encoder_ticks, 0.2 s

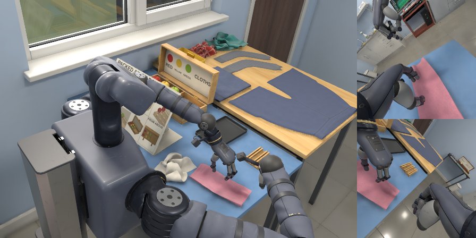R joints 80 58 -85 113 -119 59 -140, 546 -201 139, 0 0 -100, 93 36 0, 0, tips 21 44 80, 17 48 124, 6 44 74, -10 41 66, -23 38 59. L joints 84 26 -103 89 95 -38 -16, 531 -14 60, 0 0 -100, -26 97 0, 46, tips 15 -17 124, 23 -77 125, 7 -78 125, -10 -40 66, -21 -39 59. Torso joints 637. Base. Camera -279 -627 1061, 54 59 -60, 77 -63 7
2958,2708,1077,3331,694,2714,458,0,21,44,80,17,48,124,6,44,74,-10,41,66,-23,38,59,3007,2341,871,3061,3132,1615,1861,46,15,-17,124,23,-77,125,7,-78,125,-10,-40,66,-21,-39,59,637,0,0,2048

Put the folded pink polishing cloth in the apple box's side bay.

2959,2708,1077,3332,696,2715,457,0,21,44,80,17,48,124,6,44,74,-10,41,66,-23,38,59,2997,2328,860,3049,3124,1631,1862,46,15,-16,124,23,-77,125,6,-77,125,-10,-40,67,-21,-39,59,636,0,0,2048
